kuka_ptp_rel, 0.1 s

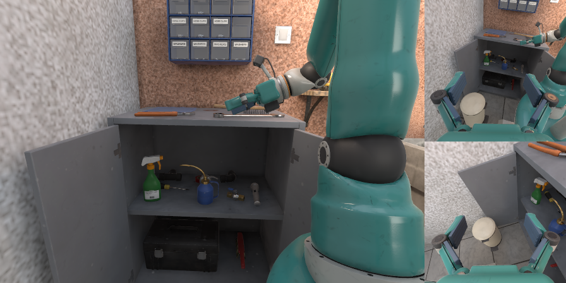R joints 97 -20 141 76 74 54, 251 -461 960, 91 -10 -40, -19 -96 -21, 96. L joints 10 -7 135 70 72 55, 343 73 1055, 19 -98 -11, -98 -20 6, 96. Torso joints 400. Camera 278 112 1018, 3 -97 -26, -100 -4 2

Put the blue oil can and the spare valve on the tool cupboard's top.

R: PTP_REL {A1 -3.19, A2 1.04, A3 -0.19, A4 0.16, A5 -5.50, A6 3.14}
